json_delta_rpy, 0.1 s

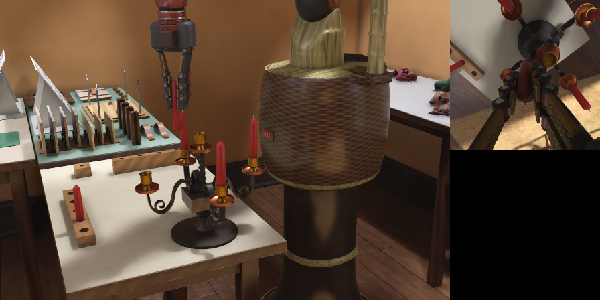R 547 168 1102, 1 0 -100, -74 67 -1, 18. Base. Camera 958 1289 1378, -41 -86 -32, -90 44 -3

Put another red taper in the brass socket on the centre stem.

{"arm": {"position": {"x": -9.3, "y": 10.6, "z": 3.8}, "grip": 0.00}}
